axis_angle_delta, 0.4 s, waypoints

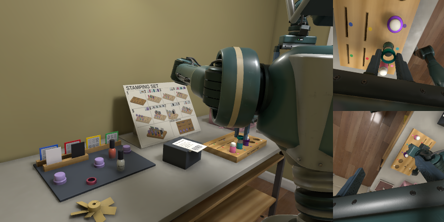R 411 -69 379, 0 0 -100, 0 100 0, 110. L 483 63 86, 1 -1 -100, -64 -77 0, 30. Base. Camera -482 317 414, 97 8 -24, 9 -99 5

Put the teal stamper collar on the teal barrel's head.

right position: 0.0 0.0 0.0
left position: 0.0 0.0 -0.8; gripper: 1.9
base: 0.0 0.0 0.0
